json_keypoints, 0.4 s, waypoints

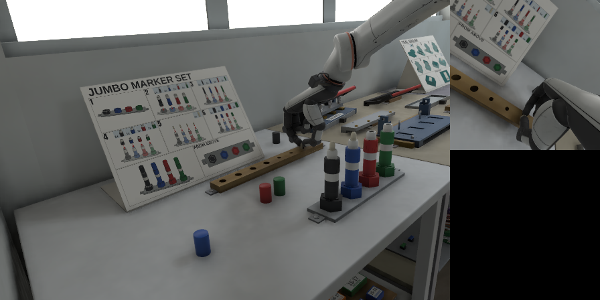R 742 17 872, 0 0 -100, 98 18 0, 0, tips 24 53 154, 26 77 156, 9 62 98, -14 57 88, -30 57 79. Base. Camera 60 553 1167, 87 -37 -32, -42 -90 -10
{"arm": {"points": [742.2, 17.2, 991.6, 731.8, 15.0, 871.7, 751.5, 18.5, 871.6], "thumb": [24.5, 52.8, 154.1], "index": [26.3, 76.7, 156.4], "middle": [9.2, 61.6, 97.9], "ring": [-14.0, 56.9, 87.8], "little": [-29.8, 56.8, 78.9]}, "base": [0.0, 0.0, 0.000]}

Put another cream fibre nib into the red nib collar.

{"arm": {"points": [742.2, 17.3, 998.8, 731.7, 15.1, 878.8, 751.7, 18.7, 878.7], "thumb": [25.4, 59.1, 151.4], "index": [27.5, 70.0, 153.3], "middle": [9.3, 61.5, 91.5], "ring": [-13.8, 58.5, 81.4], "little": [-29.7, 57.9, 74.9]}, "base": [0.1, 0.1, 0.000]}
